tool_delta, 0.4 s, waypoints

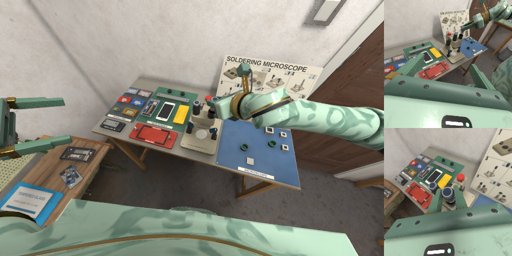R 78 314 329, -39 57 72, 88 -1 48, 27. L -305 234 184, 76 38 52, 53 10 -84, 110. Base. Camera 1330, 0 82 57, 100 0 0

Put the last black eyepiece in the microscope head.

R495498505500500500473 L500500500 B500500500
